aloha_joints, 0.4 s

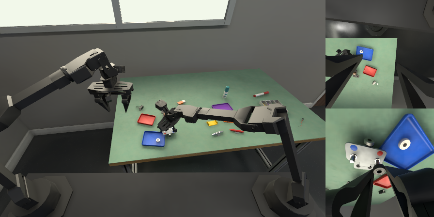R joints 53 35 80 -6 39 11, 421 -13 63, 31 31 -90, -71 71 0, 23. L joints 49 5 73 4 101 42, 300 171 315, -4 -6 -100, 13 99 -7, 66. Camera -124 0 712, 73 0 -68, 0 -100 0
[0.857, 0.086, 1.267, 0.074, 1.765, 0.735, 1.00, 0.924, 0.611, 1.391, -0.096, 0.689, 0.195, 0.34]

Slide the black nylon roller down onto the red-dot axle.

[0.857, 0.086, 1.268, 0.074, 1.765, 0.735, 1.00, 0.922, 0.615, 1.397, -0.096, 0.679, 0.192, 0.28]
